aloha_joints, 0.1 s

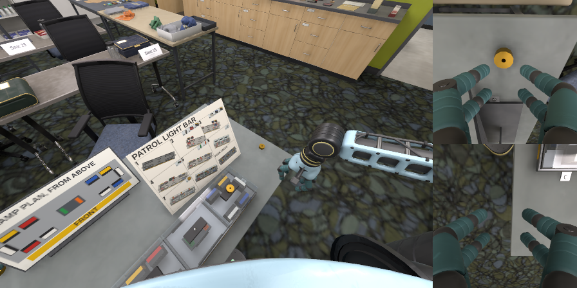R joints 85 87 -108 131 75 -73 6, 331 -316 1001, -1 0 -100, 77 64 0, 43, tips 19 -30 131, 19 30 131, -19 30 131, -19 -29 131. L joints 71 88 -131 48 -27 54 -28, 232 692 899, 13 -16 -98, 77 64 0, 37, tips 19 27 131, 19 -27 131, -19 -26 131, -19 27 131. Torso joints 839. Base. Camera 126 -10 1531, 60 -9 -79, -15 -99 0
[1.231, 1.539, -2.283, 0.845, -0.473, 0.938, -0.490, 0.34, 0.019, 0.027, 0.131, 0.019, -0.027, 0.131, -0.019, -0.026, 0.131, -0.019, 0.027, 0.131, 1.490, 1.518, -1.879, 2.286, 1.312, -1.282, 0.110, 0.39, 0.019, -0.030, 0.131, 0.019, 0.030, 0.131, -0.019, 0.030, 0.131, -0.019, -0.029, 0.131, 0.839, 0.000, 0.000, 0.000]

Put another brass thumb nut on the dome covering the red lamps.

[1.240, 1.549, -2.276, 0.864, -0.498, 0.931, -0.475, 0.33, 0.019, 0.027, 0.131, 0.019, -0.027, 0.131, -0.019, -0.026, 0.131, -0.019, 0.026, 0.131, 1.490, 1.519, -1.879, 2.288, 1.311, -1.283, 0.111, 0.39, 0.019, -0.030, 0.131, 0.019, 0.029, 0.131, -0.019, 0.031, 0.131, -0.019, -0.030, 0.131, 0.839, 0.000, 0.000, 0.000]
